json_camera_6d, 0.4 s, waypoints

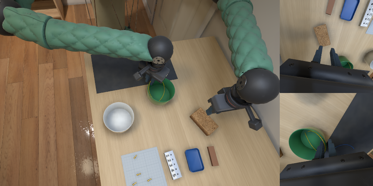R 44 -54 699, -9 40 91, -81 -56 17, 13. L 270 67 584, -9 40 91, -98 13 -15, 26. Camera 681, 9 -40 -91
{"right": {"position": [0.044, -0.054, 0.699], "rotation": [-0.577, 0.726, -0.375, -0.812, -0.559, 0.167], "gripper": 0.013}, "left": {"position": [0.270, 0.067, 0.584], "rotation": [0.176, 0.908, -0.379, -0.980, 0.126, -0.153], "gripper": 0.026}}

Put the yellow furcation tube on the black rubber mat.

{"right": {"position": [0.039, -0.061, 0.692], "rotation": [-0.576, 0.726, -0.375, -0.812, -0.559, 0.166], "gripper": 0.013}, "left": {"position": [0.270, 0.067, 0.584], "rotation": [0.176, 0.908, -0.379, -0.980, 0.125, -0.154], "gripper": 0.026}}
